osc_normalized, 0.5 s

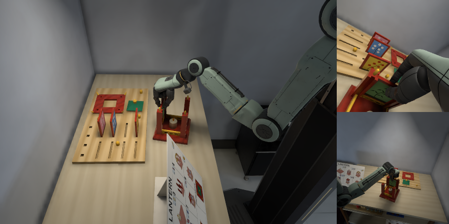R 408 -401 158, 6 -5 -100, 82 -56 8, 0, tips 20 44 149, 22 69 151, 8 54 78, -13 51 69. Base. Camera 648 402 846, -24 -71 -66, -96 29 3

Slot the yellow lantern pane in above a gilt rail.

[0.134, -0.006, 0.231, 0.061, -0.020, 0.062, 0.80, -0.003, -0.061, 0.000, -0.008, 0.059, 0.000, 0.000, -0.006, 0.025, 0.000, -0.005, 0.039, 0.000, 0.000, 0.000]
